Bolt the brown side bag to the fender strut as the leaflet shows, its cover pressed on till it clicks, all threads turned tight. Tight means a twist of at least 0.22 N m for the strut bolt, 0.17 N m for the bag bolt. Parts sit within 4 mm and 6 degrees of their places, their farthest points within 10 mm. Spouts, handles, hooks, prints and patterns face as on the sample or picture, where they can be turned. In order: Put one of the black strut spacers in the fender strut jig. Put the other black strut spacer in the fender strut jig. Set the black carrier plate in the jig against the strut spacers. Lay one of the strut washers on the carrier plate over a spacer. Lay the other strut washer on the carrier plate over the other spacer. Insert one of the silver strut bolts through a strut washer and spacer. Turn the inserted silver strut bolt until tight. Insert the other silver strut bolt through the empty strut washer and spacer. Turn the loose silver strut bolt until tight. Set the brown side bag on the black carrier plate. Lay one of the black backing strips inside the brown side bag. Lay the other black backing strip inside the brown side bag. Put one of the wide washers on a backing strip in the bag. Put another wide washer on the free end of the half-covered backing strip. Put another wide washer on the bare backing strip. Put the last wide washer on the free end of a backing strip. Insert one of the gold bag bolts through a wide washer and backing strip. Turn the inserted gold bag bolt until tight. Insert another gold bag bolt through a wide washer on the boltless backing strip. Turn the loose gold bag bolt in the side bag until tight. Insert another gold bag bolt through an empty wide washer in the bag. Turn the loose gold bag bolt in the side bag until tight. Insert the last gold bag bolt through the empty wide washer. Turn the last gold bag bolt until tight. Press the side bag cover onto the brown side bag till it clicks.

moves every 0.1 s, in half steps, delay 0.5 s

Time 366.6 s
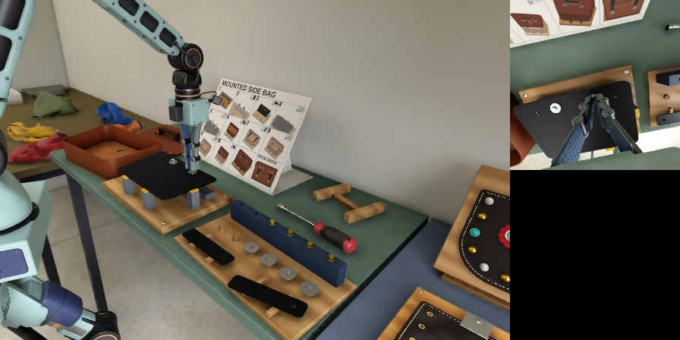C523 R459590473499600501565501424010e405473422

R496500501501610501500
R497500503501612501500
R497500503500604500500
R497500503500564500500
R499500504500522500500
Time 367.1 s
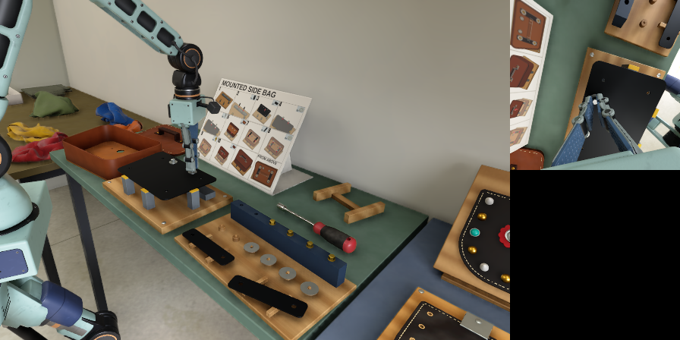C523 R459590472500600500467500406010e401473425

hold
hold
R499500504503498500510
hold
hold
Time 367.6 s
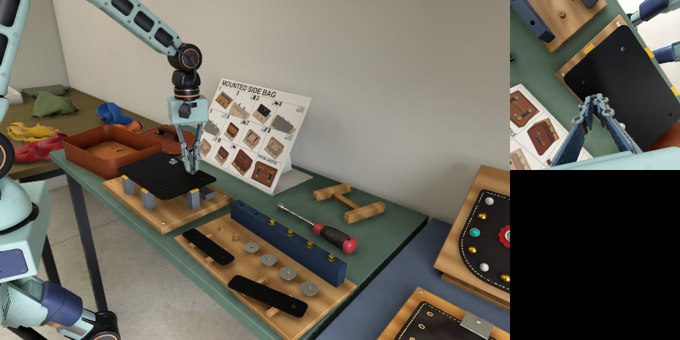C523 R458590472500600500405500467010e399473428

R501500499500500500500
R501498499500492500500
R500500500500454500500
R500500500499412501500
R500500500499394501500
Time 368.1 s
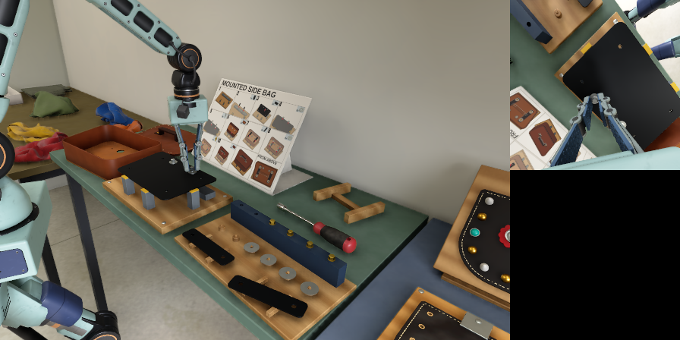C523 R458590473500600501405500469020e399473428

R500500500500388500500
R500500500500388500500
R500500500500390500500
R500500500499390501500
R499500499499388501500
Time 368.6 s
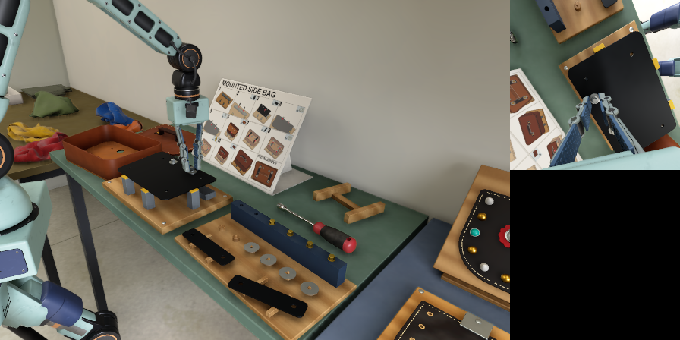C523 R458590472499600501421500439020e400473427

R500500500499388501500
R500502500500390500500
R500502500500388500500
R500500500499390501500
R500500500499388501500
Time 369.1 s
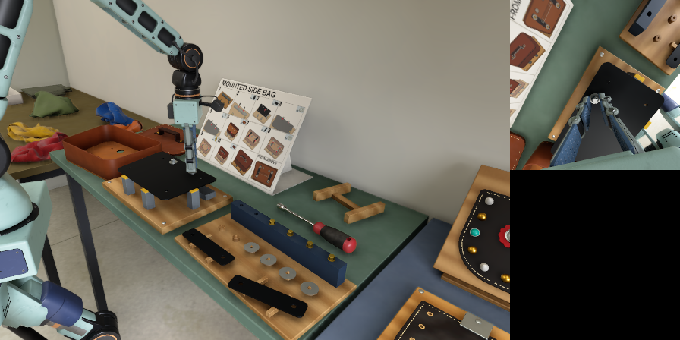C523 R458590472499600500513500401020e403473424

R500500500501388501500
R500500500501388501500
R500500500500390500500
R500500500500390500500
R500500500499390501500
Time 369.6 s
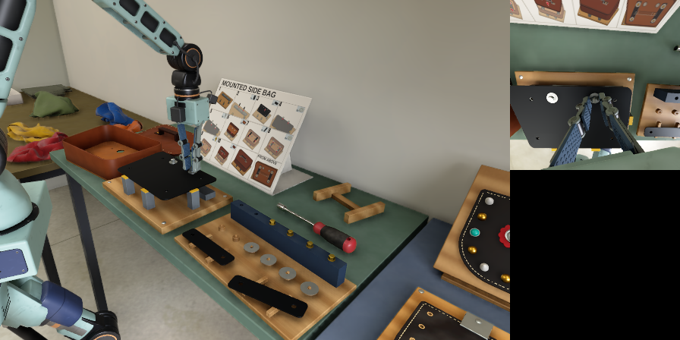C523 R458590472500600499592500462020e406473421

R500500500499388501500
R501500501500396500500
R500500500500434500500
hold
hold
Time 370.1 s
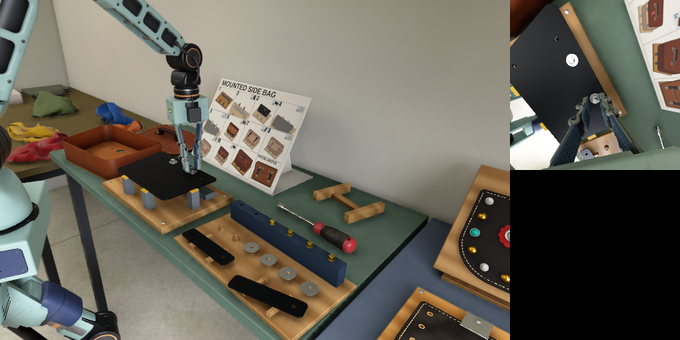C523 R458590472500600500579500561020e409474417

hold
R500500500500500500488
hold
hold
hold
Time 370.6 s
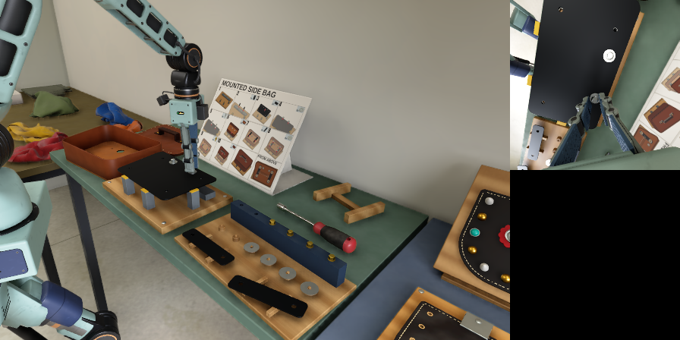C523 R458590472500600499521501598020e412474414

hold
R500500500501500499497
R500500500501524499500
R500500500500564500500
R500500500500592500500
R500500500501602499500
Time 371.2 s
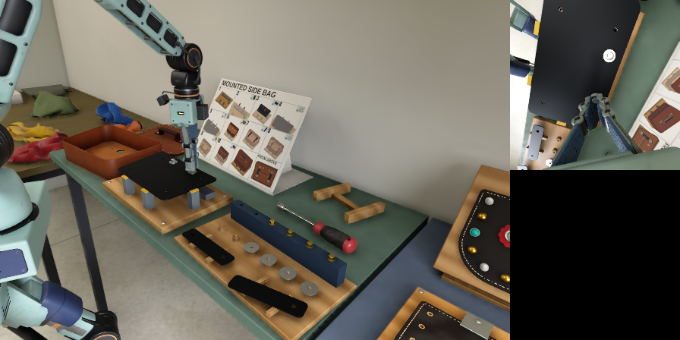C523 R458590472500600499521501598010e412474414

R500500500501602499500
R501500501501600499500
R501500501500600500500
R501500501501600499500
R501500501501602499500
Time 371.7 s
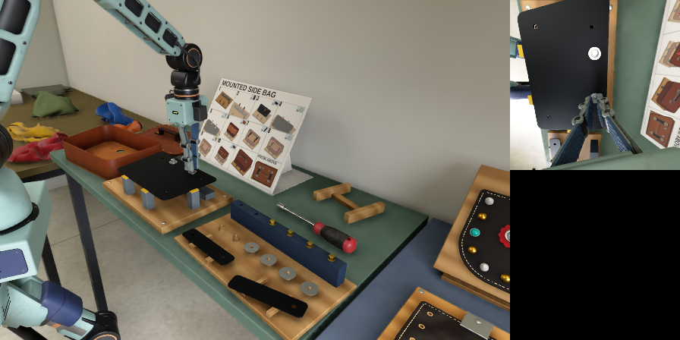C523 R458590472500600499550500587010e410474415

R501500501501600499500
R501500501501600499500
R501500501500602497500
R501500501500600497500
R501500501501600499500
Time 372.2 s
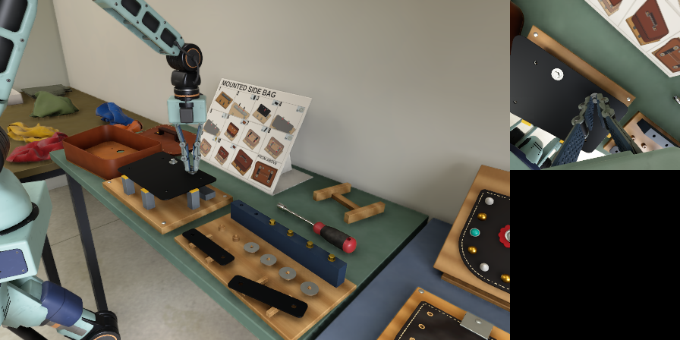C523 R458590472500600499600500500010e407473419

R501500501501602499500
R501500501501602499500
R501500501501600499500
R500500500501600499500
R500500500501602499500
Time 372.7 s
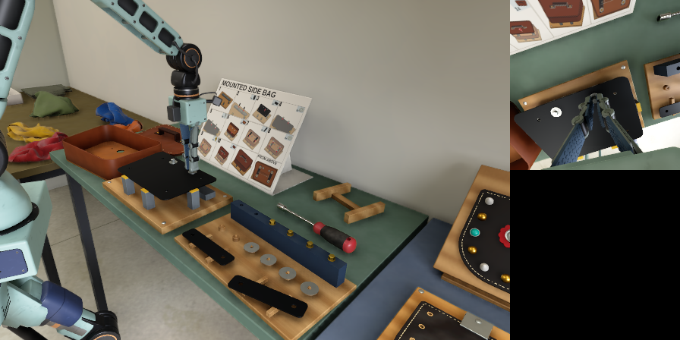C523 R458591472501600499557499418010e404473423

R501500499500602497500
R500500500500600497500
R501500499501602499500
R501500499501580499500
R500500500500538500500
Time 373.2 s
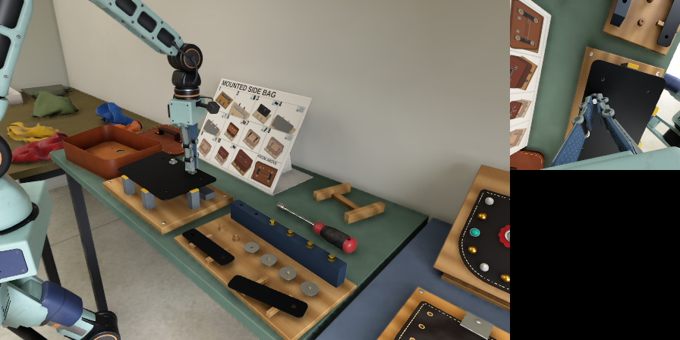C523 R458591473500600499466499406010e402473426

R500500500500510500500
hold
hold
R500500500500498500510
hold
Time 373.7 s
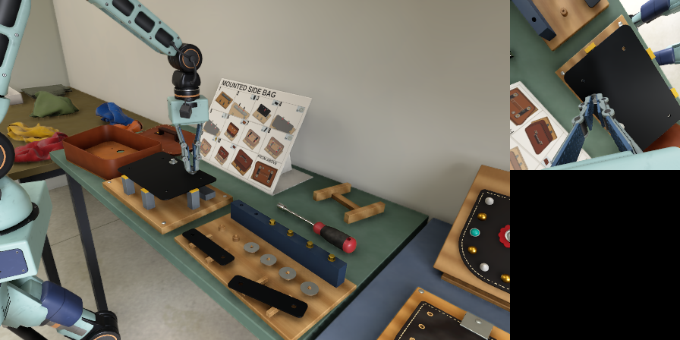C523 R458591473500600500406500467010e399473429

hold
hold
hold
hold
hold
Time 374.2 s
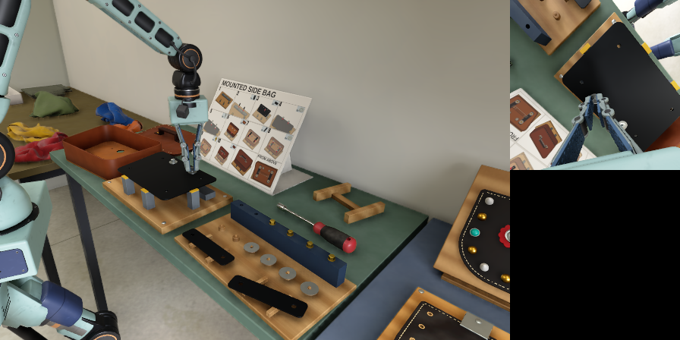C523 R458591473500600500404500471010e399473429

hold
R500500500500476500500
R500500500500432500500
R500500500500400500500
R501500499500390500500
R500500500500390500500
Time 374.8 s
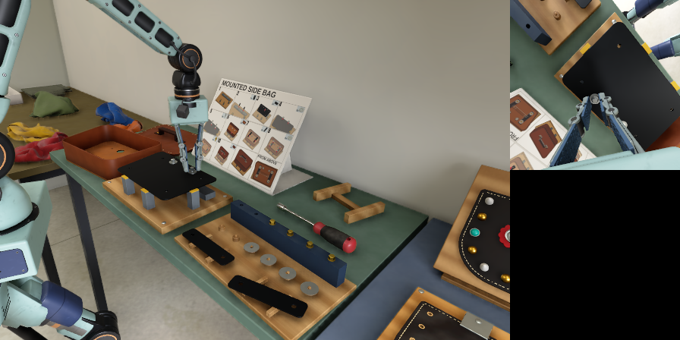C523 R458591473500600500404500471020e399473429

R500500500500390500500
R500500500499390501500
R501500501499390501500
R501500501500390503500
R500500500501388501500
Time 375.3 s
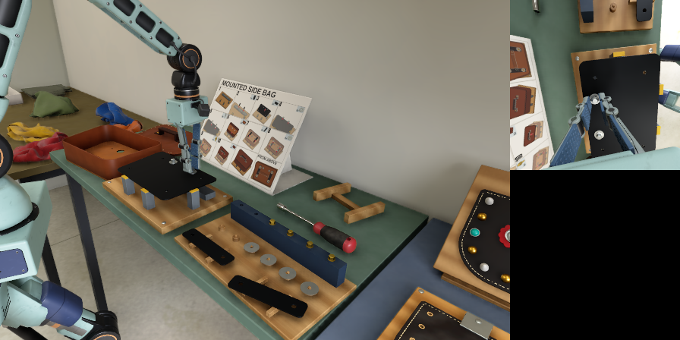C523 R458591472500600500451500413020e401473426

R499500499501388501500
R499500499500390500500
R500500500500390500500
R500500500499390501500
R500500500499390501500
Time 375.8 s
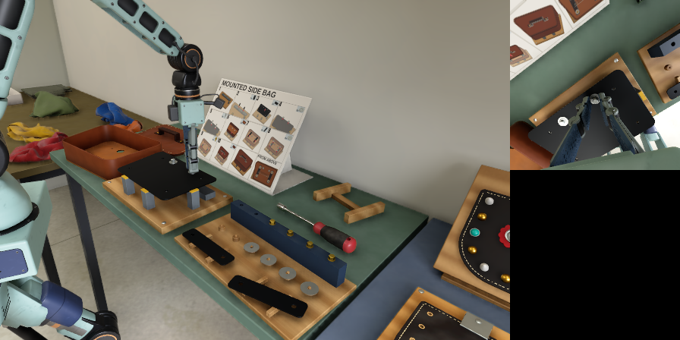C523 R458591473500600500550500414020e404473423

R500502500500390500500
R500500500501390501500
R500500500500390503500
R500500500500388500500
R500500500500388500500
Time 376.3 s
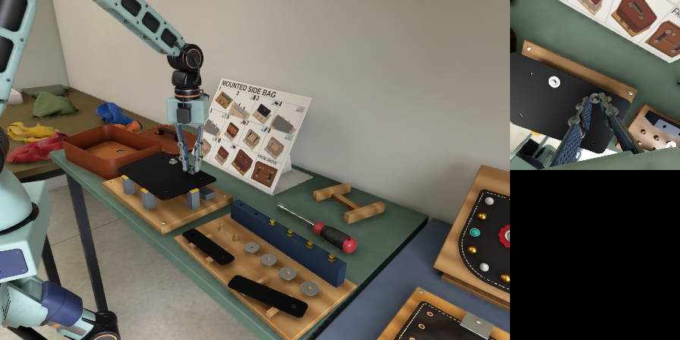C523 R458591472499600500600501500020e407473419

R500500500500414500500
R501500501500460500500
R500500500500490500500
hold
hold
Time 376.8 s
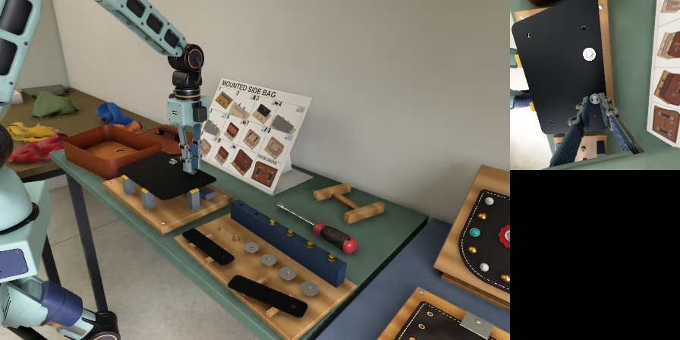C523 R458591472499600500550501587020e411474415

R500500500500500500488
hold
hold
hold
hold
R500500500500500500497
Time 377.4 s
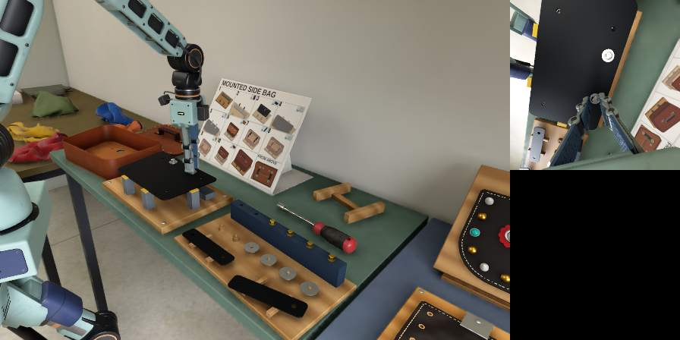C523 R458591472499600499523501597020e413475414

R500500500500526500500
R499500501500570500500
R499500501500600500500
R499500501500608497500
R499500501500612497500
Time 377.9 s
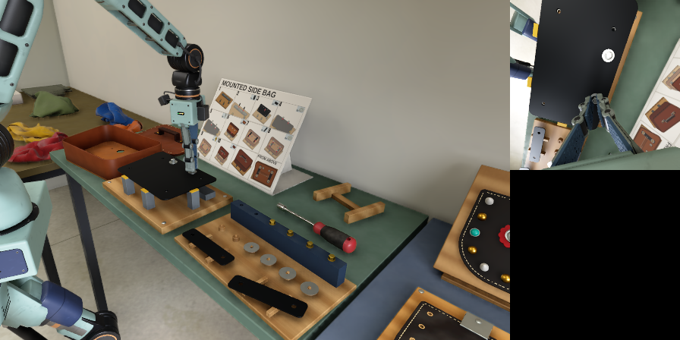C523 R458591472499600499523501597010e413475414

R500500500500610500500
R500500500500610500500
R500500500499610499500
R500500500499612499500
R501500501501610499500
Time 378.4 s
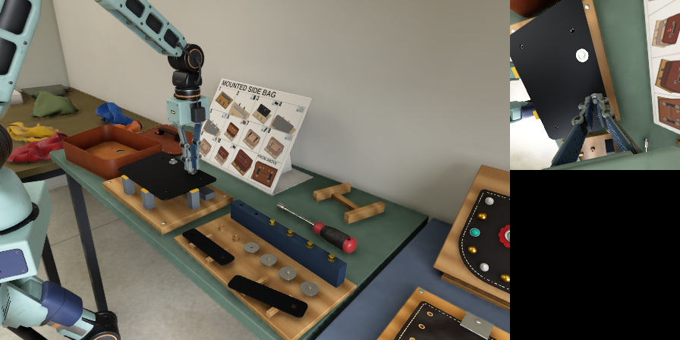C523 R458591472499600499578501563010e410474417

R500500500500610497500
R501500501499612499500
R501500501500612500500
R500500500500612497500
R500502500500610497500
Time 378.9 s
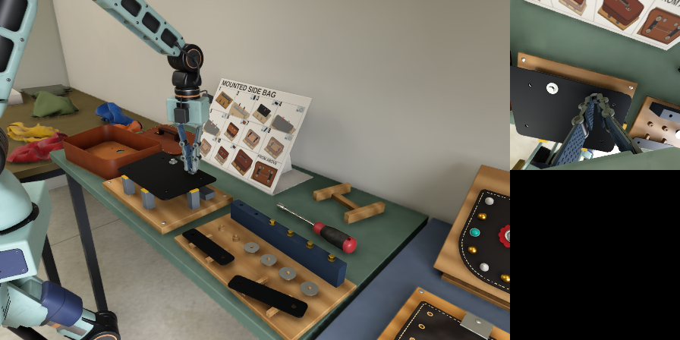C523 R458591472499600499593500464010e406473421

R500502500500612497500
R500502500500612500500
R500502500500610500500
R500502500499610499500
R500502500499612499500
